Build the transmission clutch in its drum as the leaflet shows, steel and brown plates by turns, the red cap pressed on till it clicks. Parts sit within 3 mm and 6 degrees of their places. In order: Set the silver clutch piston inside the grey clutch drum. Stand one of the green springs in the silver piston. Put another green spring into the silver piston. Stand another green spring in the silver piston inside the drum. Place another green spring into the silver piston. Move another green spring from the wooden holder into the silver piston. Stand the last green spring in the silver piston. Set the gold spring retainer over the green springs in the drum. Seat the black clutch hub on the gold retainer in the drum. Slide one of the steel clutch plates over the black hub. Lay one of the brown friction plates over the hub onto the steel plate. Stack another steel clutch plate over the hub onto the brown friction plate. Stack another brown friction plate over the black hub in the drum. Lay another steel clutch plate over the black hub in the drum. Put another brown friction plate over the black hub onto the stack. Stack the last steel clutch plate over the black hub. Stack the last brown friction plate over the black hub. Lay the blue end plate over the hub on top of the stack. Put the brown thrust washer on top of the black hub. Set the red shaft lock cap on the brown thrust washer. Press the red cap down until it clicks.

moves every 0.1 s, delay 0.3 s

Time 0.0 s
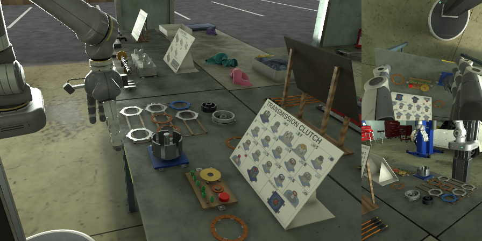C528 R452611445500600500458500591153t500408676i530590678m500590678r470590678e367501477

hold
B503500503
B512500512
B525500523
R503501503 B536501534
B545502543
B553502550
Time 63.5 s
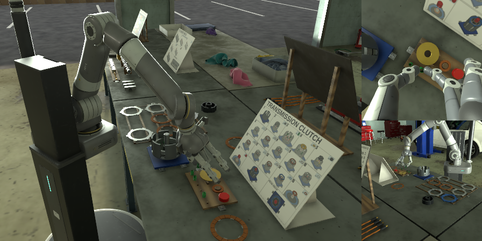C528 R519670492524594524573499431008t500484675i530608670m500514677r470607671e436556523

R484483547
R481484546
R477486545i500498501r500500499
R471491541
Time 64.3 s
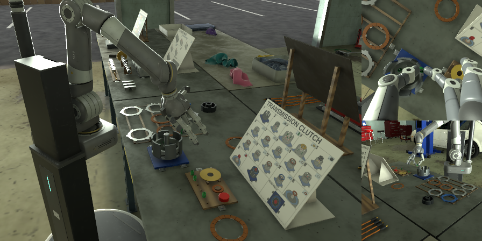C528 R503657533524594524573499431008t500484675i530601674m500514677r470601673e408545548

R493526505
R497525502
R499521500
R500512499
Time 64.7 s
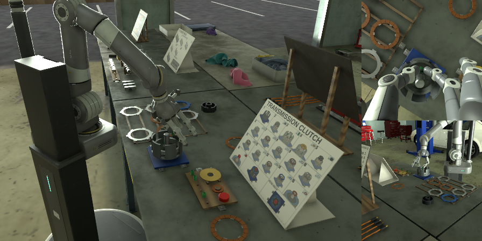C528 R494666540523594525573500432008t500484675i530600675m500514677r470596676e401545552

hold
hold
hold
hold
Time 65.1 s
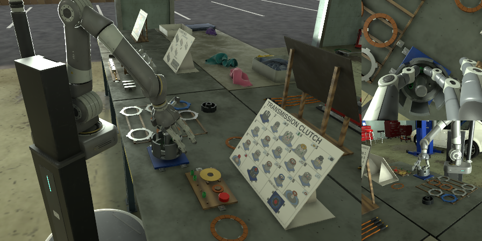C528 R494673540523594525573500432008t500484675i530600675m500514677r470595676e407545550

R500500500498501498500
R500501500496501496500
hold
hold
hold
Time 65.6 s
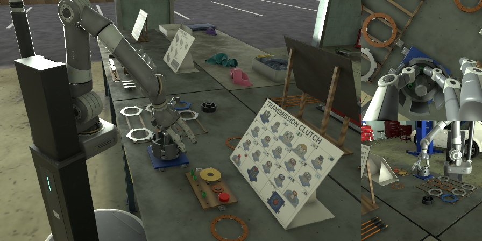C528 R494673540524594524573499431008t500484675i530600675m500514677r470595676e406545550

hold
R501500501
R501501501
R500502500
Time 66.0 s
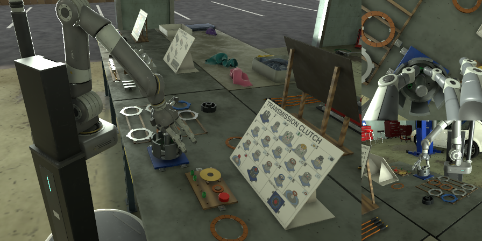C528 R494673540527594522572495431008t500484675i530600675m500514677r470595676e404545551

R499503500
R500503500
R500503500
R500503500
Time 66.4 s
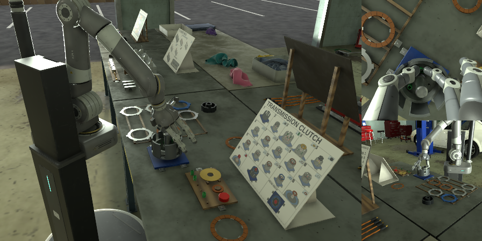C528 R494674540527594522572495431008t500484675i530600675m500514677r470595676e405545551

R500502500
hold
hold
R499500500
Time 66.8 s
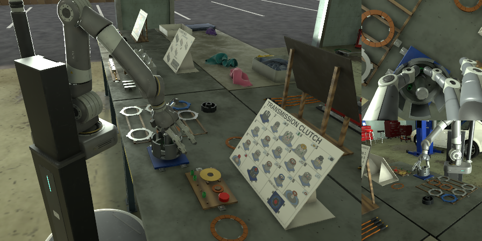C528 R494675540527594522572495431008t500484675i530600675m500514677r470595676e406545550

hold
R499501500
R499502500
R500503500
R500503500
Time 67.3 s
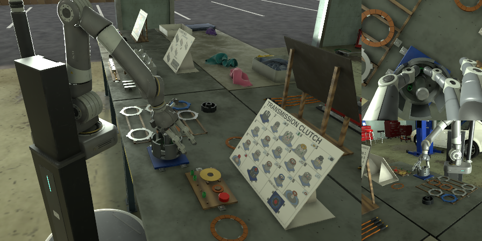C528 R494675540527594522572495431008t500484675i530600675m500514677r470595676e406545550

hold
hold
Rt500505498i500499500m500493498
Rt500501499m500498499
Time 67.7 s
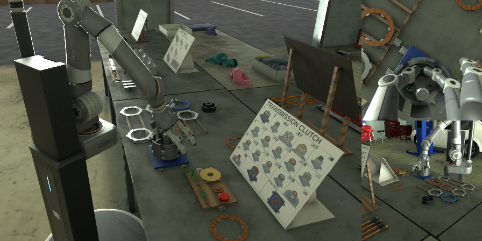C528 R494676540526594522572496431007t500484675i530600675m500514677r470595676e407545550

Rt500499500i500501500m500501500
Rt500497500m500502500
Rt500496500m500502499
Rt500495500m500502499
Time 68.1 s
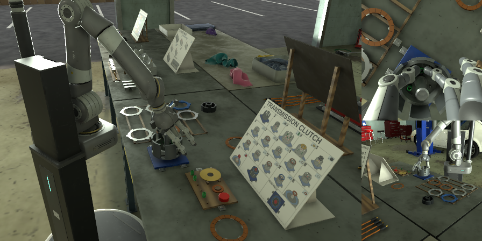C528 R494676540526594522572496431008t500484675i530598675m500515678r470595676e407545550

Rm500503500
Rt500494501
Rt500494501
Rt500493502m500504501
